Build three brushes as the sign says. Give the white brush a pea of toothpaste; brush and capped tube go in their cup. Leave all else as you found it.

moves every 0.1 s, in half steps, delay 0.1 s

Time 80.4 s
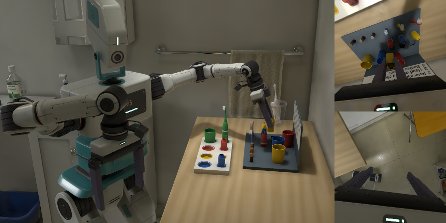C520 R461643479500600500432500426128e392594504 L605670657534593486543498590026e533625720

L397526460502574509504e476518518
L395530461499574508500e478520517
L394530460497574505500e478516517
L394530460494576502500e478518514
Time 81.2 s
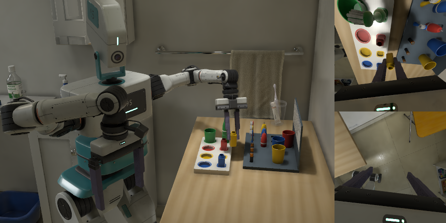C520 R461643479500600500432500426128e392594504 L560680639500593464600500500026e523631728

L467530486494524500500
L485520495496510501500
L494510500
L497504500500500500500
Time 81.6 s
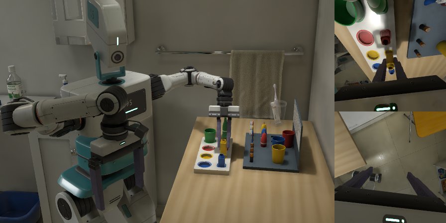C520 R461643479500600500432500426128e392594504 L551686636492591460598499480026e521632729

L500502500
hold
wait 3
L499502498
L499506498
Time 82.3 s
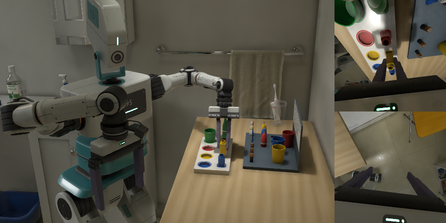C520 R461643479500600500432500426128e392594504 L551687636492591460598499480026e521632729

L499510498
L500510500
L500510500
L500510500
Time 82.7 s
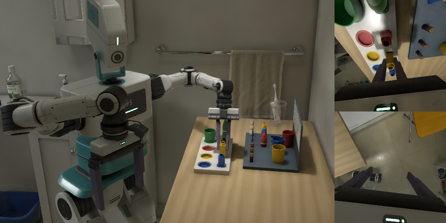C520 R461643479500600500432500426128e392594504 L551688636492591460598499480026e521632729

L500510500
L500510500
L500510500
L500510500
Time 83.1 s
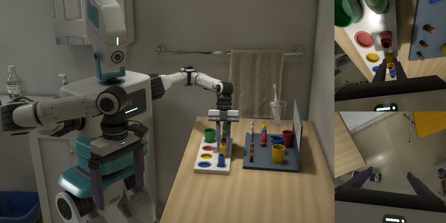C520 R460642479500600500432500426128e392594504 L551691636492591460598499480026e521632729

L500510500
L500510500
L500506500
hold
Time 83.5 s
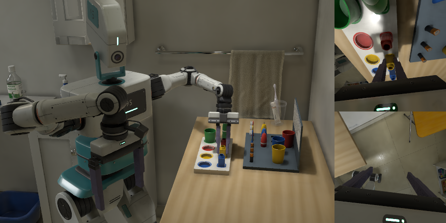C520 R461643479500600500432500426128e392594504 L551693636492591460598499480026e521632729

hold
L500500500500500500512
hold
hold
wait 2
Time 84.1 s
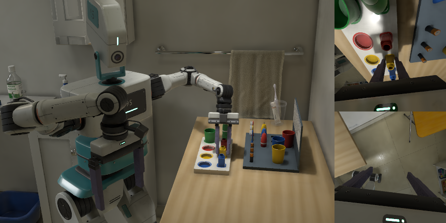C520 R461643479500600500432500426128e392594504 L551693636492591460598499480038e521632729

hold
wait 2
L500476500
L500448500e502508499
L501424502
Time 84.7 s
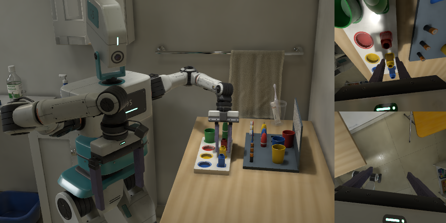C520 R461643479500600500432500426128e392594504 L551690636493591460598499480038e521632729

L507412502503502500500
L528422502511502498500
L554440504520502496490
L573468505527502495500
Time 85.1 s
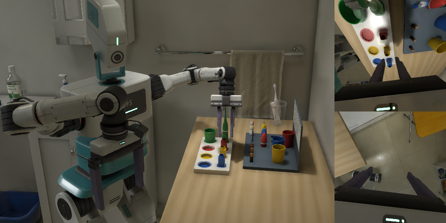C520 R460642479500600500432500426128e392594505 L555672636494594465598499479038e525630726

L583490507532502494500
L587500509533502492500
L587506509530500492500
L569518506525500492500e535470446
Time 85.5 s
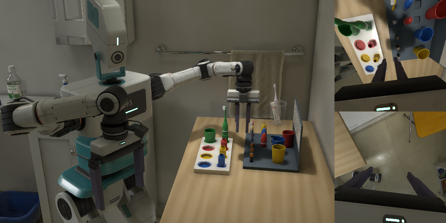C520 R461643479500600500432500426128e392594505 L573669638497599488597500477028e539620713

L548528506519502494500
L528526505
L511520504503500497500
L503512500
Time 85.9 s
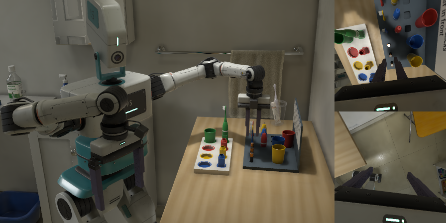C520 R461643479500600500432500426128e392594505 L583674639499600499597501477028e545616704

hold
hold
hold
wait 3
L500518500
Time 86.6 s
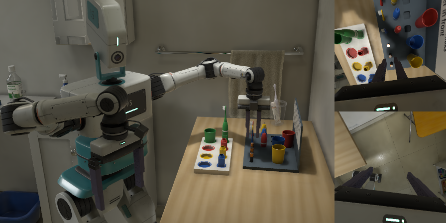C520 R461643479500600500432500426128e392594505 L583675639500600499597500477028e545616704

L500538500503500500500
L500554500
L500560500
L498550501
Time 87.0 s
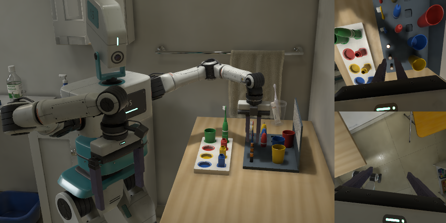C520 R461643479500600500432500426128e392594505 L583683639500600501597500477028e545618704

L500536500
L500518500
L500506500
hold
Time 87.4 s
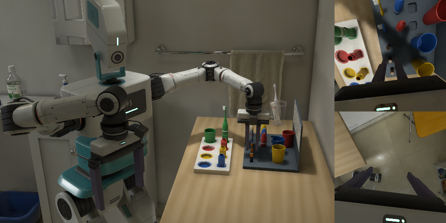C520 R461643479500600500432500426128e392594505 L583691639500600501597500477028e545619704

L500500500500498500481
hold
hold
hold
